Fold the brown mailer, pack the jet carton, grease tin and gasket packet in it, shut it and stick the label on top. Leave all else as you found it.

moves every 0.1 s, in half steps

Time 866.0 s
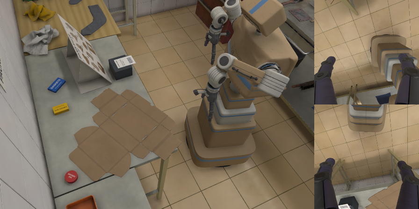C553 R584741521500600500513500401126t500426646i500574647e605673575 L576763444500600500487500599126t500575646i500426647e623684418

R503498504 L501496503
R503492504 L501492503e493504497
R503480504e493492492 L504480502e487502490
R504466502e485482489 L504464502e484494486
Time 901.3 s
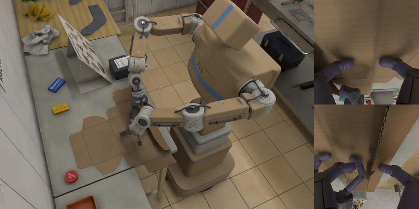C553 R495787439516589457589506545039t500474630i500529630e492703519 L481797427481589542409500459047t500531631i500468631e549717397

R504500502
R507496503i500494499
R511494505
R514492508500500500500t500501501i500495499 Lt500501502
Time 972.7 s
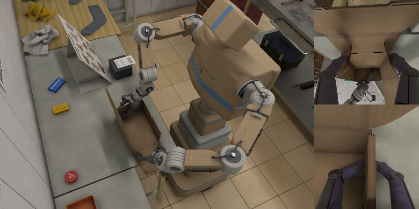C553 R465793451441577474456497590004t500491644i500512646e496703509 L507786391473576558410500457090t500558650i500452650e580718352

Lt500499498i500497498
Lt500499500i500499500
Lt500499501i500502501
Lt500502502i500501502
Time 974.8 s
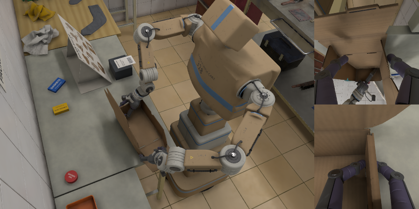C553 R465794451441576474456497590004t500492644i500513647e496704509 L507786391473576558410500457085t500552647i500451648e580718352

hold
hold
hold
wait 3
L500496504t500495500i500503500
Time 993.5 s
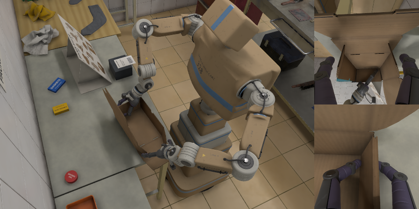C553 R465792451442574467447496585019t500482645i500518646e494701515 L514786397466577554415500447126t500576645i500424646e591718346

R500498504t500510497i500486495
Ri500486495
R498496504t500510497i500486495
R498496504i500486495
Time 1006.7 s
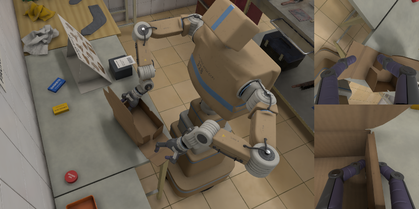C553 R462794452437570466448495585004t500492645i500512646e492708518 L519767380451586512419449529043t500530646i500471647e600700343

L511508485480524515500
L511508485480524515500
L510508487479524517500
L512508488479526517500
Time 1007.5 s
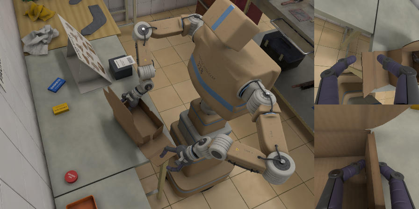C553 R462794452437570466448495585004t500492645i500512646e492708518 L523771372435576508450449570043t500530646i500471647e616708340

L504498500497506503500
hold
L501498503
hold
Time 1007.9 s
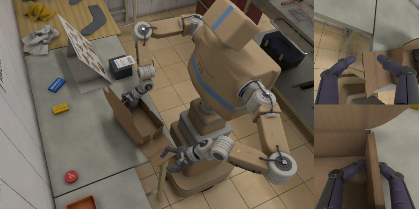C553 R462794452437570466448495585004t500492645i500512646e492708518 L524772372434575509453450572043t500530646i500471647e617708340

Ri500480491
R503504503t500507497i500479490 L502498505
R503502503 L504498506
R504502502500502500500t500508497 L502496505
R504502502498504499500 L497496501
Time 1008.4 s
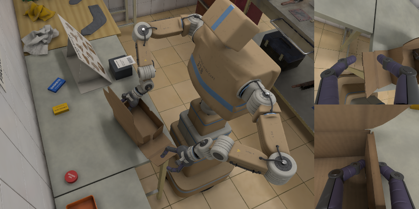C553 R462793452437570467449495586004t500491645i500512646e492708517 L524772373434575509453450572043t500530646i500471647e617708340

R506502501498506499500 L490496493500504500500
R505502502501510498500 L483496488500508500500
R506502501501512498500 L477496483499508502500e487492501
R506502501500514500500 L474498480499510502500e484492502
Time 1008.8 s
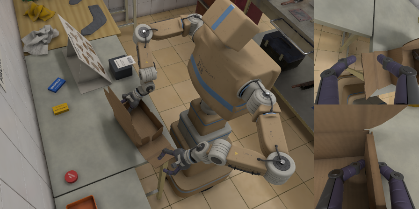C553 R463793452435570470454495589004t500491645i500512646e493709515 L520772370435575512456450574043t500530646i500471647e616708340

R506502501500514500500 L472496479498510499500e479498502
R509502500501514498500 L473496481498510499500
R508502501501514498500 L474496484500510500500
R508502501500512500500 L480496487500508500500
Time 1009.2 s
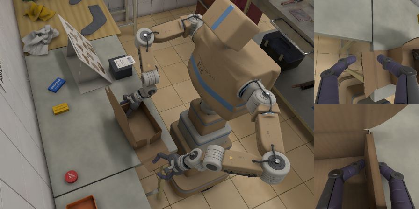C553 R464793452432570477464496593004t500491645i500511646e495711509 L514772365436575518463450578043t500530646i500471647e612708341

R506502501500510500500 L488496492499506502500
R505502502501508498500 L493496497
L498498499
R503502503 L499498502500500500500
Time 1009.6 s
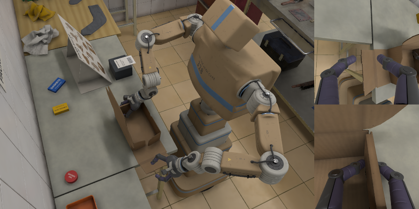C553 R464793451432570480468496595004t500491645i500511646e497712507 L512772363436575519465450579043t500530646i500471647e610708341

hold
hold
L503502503i500501500
L505506504504498502500t500495499i500508498
L506514505505498502500t500499500i500501500
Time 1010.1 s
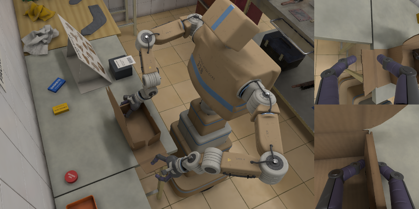C553 R464793451432570480468496595004t500491645i500511646e497712507 L512773364436574519464449578040t500529646i500473646e611708341

L508520506507498503500t500494499i500509498
L510526507509498504500t500501501i500498501
L511532509511496505500
L513534510512496508500
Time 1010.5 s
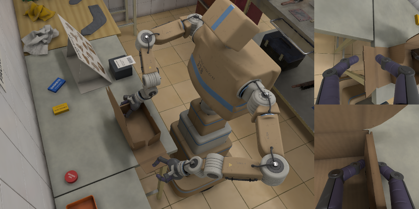C553 R464793451432570480468496595004t500491645i500511646e497712507 L514778365434572523464444575034t500526646i500476646e614712340

L510534511512496508500
L505528513509498504500
L501520518505498502500t500498499i500502499
L499512517t500495498i500507498
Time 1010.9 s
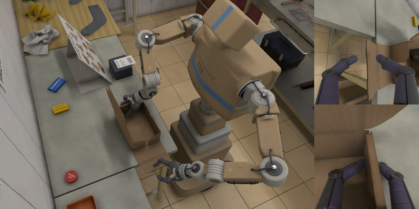C553 R464793451431570480468496595004t500491645i500511646e497712507 L515785367431567527465437569038t500528646i500473647e615717341

L497506512t500499500i500501500
L498500510t500497499i500505499
L499500508t500501501i500498501
L499500506
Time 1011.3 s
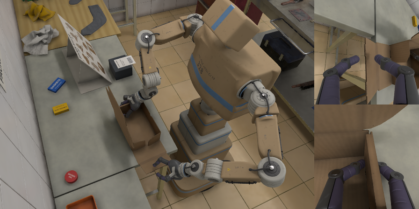C553 R464793451431570480468496595004t500491645i500511646e497712507 L514787369430567527465436568030t500524645i500478646e614718341

L499500508
L498500510
L495500511t500495500i500505500
L494502513i500505500
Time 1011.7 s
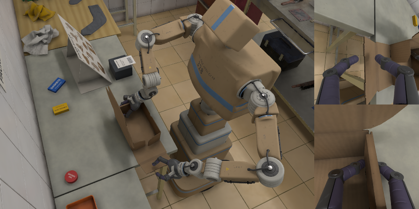C553 R464793451431570480468496595004t500491645i500511646e497712507 L514788371430567527465436568032t500524646i500476647e613718341

L495504515t500495500i500505500
L496504514t500495500i500505500
L497502512t500495500i500505500
L499502508t500495500i500505500
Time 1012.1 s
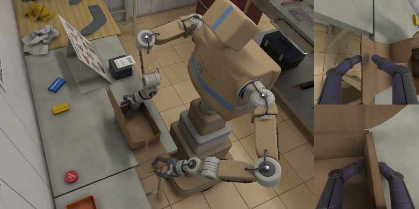C553 R464793451431570480468496595004t500491645i500511646e497712507 L512789373430567526465436568018t500517646i500483647e611719341

L499500506t500495500i500505500
Lt500495500i500505500
Lt500495500i500505500
Lt500495500i500505500
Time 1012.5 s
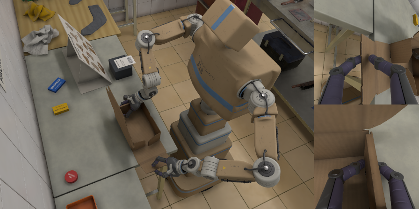C553 R464793451431570480468496595004t500491645i500511646e497712507 L512790373430567527465436568008t500512646i500487647e611719341

Lt500495500i500506500
L500496504t500495500i500506500
L500494504498500499500t500495497i500509495
L499488508491500496500t500489494i500519490
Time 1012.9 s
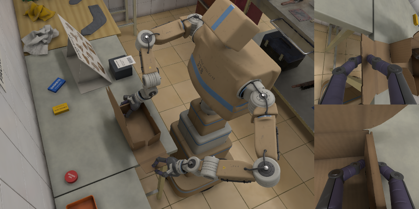C553 R464793451431570480468496595004t500491645i500511646e497712507 L512789374430567526465436569000t500507646i500491648e610719341

L494484513482500492500t500485491i500526485
L492478518475500487500i500524487e451470507
L489474524470500484500t500485492i500525486
L488474527466500483500
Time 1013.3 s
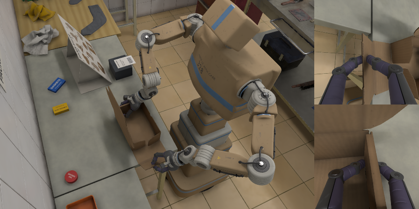C553 R464793451432570480468496595004t500491645i500511646e497712507 L511786376435575516461449577000t500506645i500492646e602714342

L489476530464500482500
L487478529466500483500
L488482527470500484500
L489488524477500488500
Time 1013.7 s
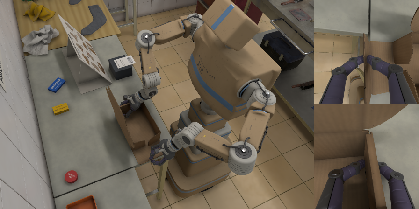C553 R464793452432570480468496595004t500491645i500511646e497712507 L508782381446584495456477587000t500506645i500492646e584706350

L492490518483500490500
L496490514489500495500
L498486510493500497500
L497482512494500495500
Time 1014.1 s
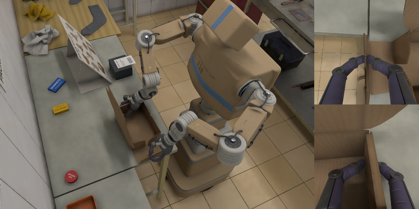C553 R464793452431570480468496595004t500491645i500511646e497712507 L507780383450586487455488589000t500506645i500493646e576702355

L495476515494500495500
L494472519491500496500
L493472521489498495500e468462538
L491472525492498494500e466452546
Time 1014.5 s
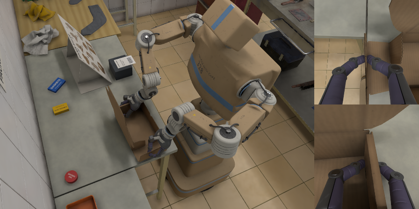C553 R464793452431570480468496595004t500491645i500511646e497712507 L506775386453586481455495589000t500506645i500493646e570696361

L491472525492500494500e471454546
L489474524491500496500e472460549
L490476526491500496500e474458554
L490478528491500496500e475462555
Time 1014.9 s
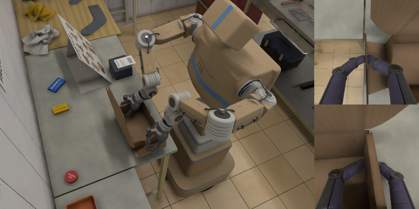C553 R464793452431570480468496595004t500491645i500511646e497712507 L504771390456586476455502589000t500506645i500493646e564686372

L490478526490500493500e476474553
L489480526490500493500e478478554
L489484526493500497500t500488494i500518491e482480551
L497490512500500500500t500496498i500506497e496488518
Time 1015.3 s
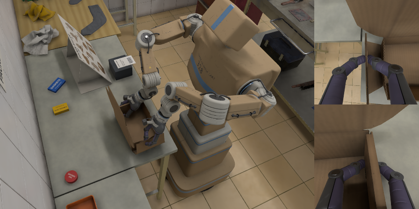C553 R464793452432570480468496595004t500491645i500511646e497712507 L501766395460586469455511589000t500507645i500493646e560680383

L507498494507500503500t500501500i500499500e511498481
L509502484510500507500t500503500i500497500
L510502483512500508500t500505500i500496500
L509494480515500507500t500508500i500493500
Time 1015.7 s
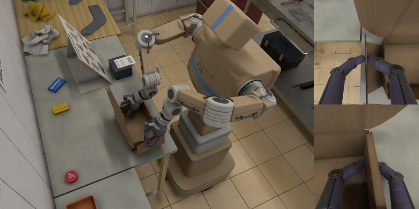C553 R464793452431570480468496595004t500491645i500511646e497712507 L502767393456586474455503589005t500510645i500489646e563680377

L504484476516500507500i500493500
L500470465523500512500i500494500
L502464452530500516500
L513480447532502517500
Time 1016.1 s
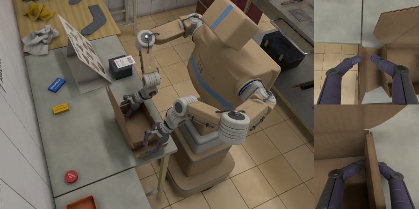C553 R464793452432570480468496595004t500491645i500511646e497712507 L502762385449585489455484588019t500516646i500481646e577681361

L524500447532502517500i500502500
L528514447534500517500i500503500
L528522451534500517500
L528528453532500517500
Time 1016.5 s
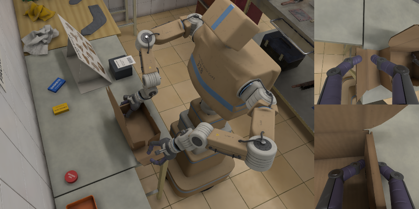C553 R464793452431570480468496595004t500491645i500511646e497712507 L506763375440579508458460582017t500516646i500483646e599694345

L523530458528500515500
L518526469523500512500
L512516479514500508500
L506508492507500503500
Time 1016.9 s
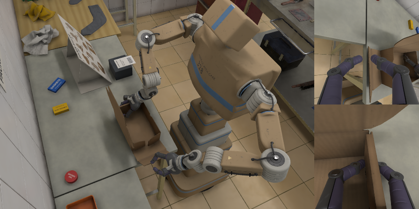C553 R464793452431570480468496595004t500491645i500511646e497712507 L511770367432570523464441572016t500516646i500484646e611703341

hold
hold
hold
L506512501504500502500
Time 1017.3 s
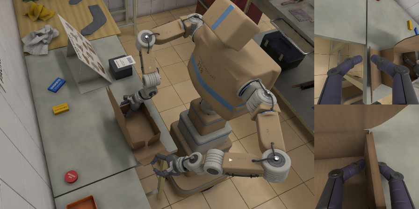C553 R464793452431570480468496595004t500491645i500511646e497712507 L511771366432569524464439571016t500516646i500484646e612704341

L513530501508500506500
Rt500508497i500479489 L511548509512502508500
L504558520515502507500
L492552533511500505500
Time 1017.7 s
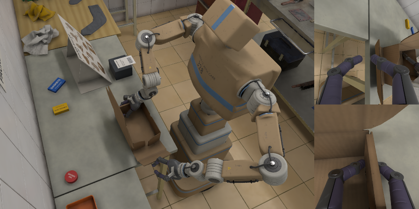C553 R464793452431570480468496595003t500491645i500511646e497712507 L512782369429563531467432565016t500516646i500484646e613710340

L483538543508500506500e467526505
L478518549505498504500e464514506
L481502548503498503500t500502501i500498500e469508506
L482492545502498505500
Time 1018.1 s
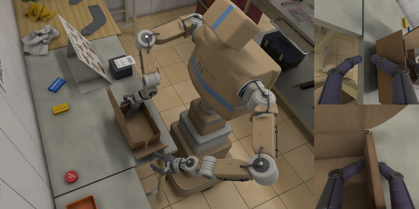C553 R464793452431570480468496595003t500491645i500511646e497712507 L508786379427560533469428562018t500517646i500483646e606714342

L484488536t500504501i500497500
L486484531502496505500t500504500
L491480525502494505500t500506500i500496500
L492476527499494506500t500506500
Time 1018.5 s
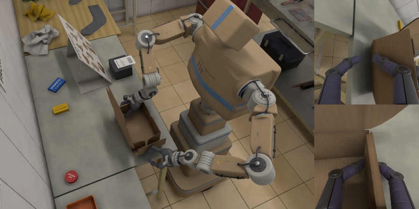C553 R464793452431570480468496595004t500491645i500511646e497712507 L505782384424557531469426560025t500521646i500480646e603715342

L487474534499494506500t500508500i500496500
L485476537499494506500
L483478538498494505500t500508500i500496500
L482482540494494504500
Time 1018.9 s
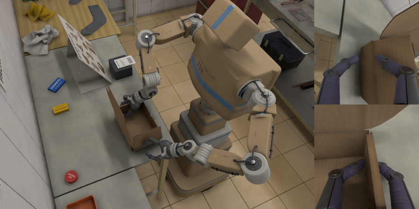C553 R464793452431570480468496595003t500491645i500511646e497712507 L501778392420554526470426560036t500528645i500476646e600715343

L481486542489494504500t500504501
L479488541487494501500
L480492539482494496500t500501501e436480526
L479496537476494494500t500500501
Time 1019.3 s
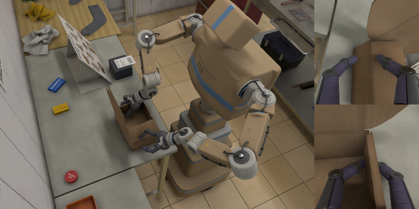C553 R464793452431570480468496595003t500491645i500511646e497712507 L496776400419557516467433567038t500529646i500474646e589713347

L479498537471496491500t500500501
L482502529466496489500
L487508518464496488500t500499500
L490512508466496489500
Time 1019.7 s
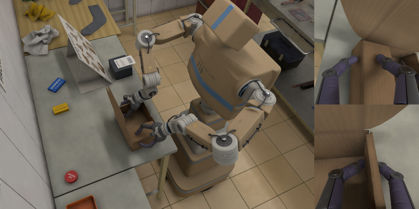C553 R464793452431570480468496595003t500491645i500511646e497712507 L493777405423564500461453580038t500528647i500474646e572707357

L492514503470496489500t500498500
L494512499475498491500t500498500
L496508498483498494500
L500504500491498496500t500498499
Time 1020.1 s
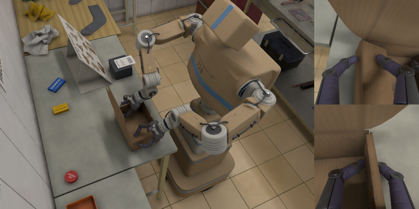C553 R464793452431570480468496595003t500491645i500511646e497712507 L492780404426566489458468585037t500527647i500474646e563705367

L500502500t500498499
Lt500498499
Lt500498500
hold
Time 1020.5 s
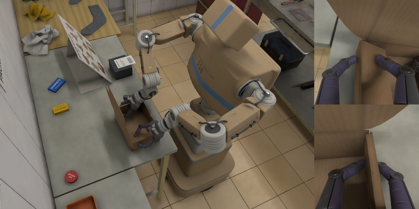C553 R464793452431570480468496595003t500491645i500511646e497712507 L491780404427567488458469585035t500526646i500474646e562705368

L503500499498500499500
L500504500495500496500
L496510498490500493500
L493518497485500489500t500494499i500509498
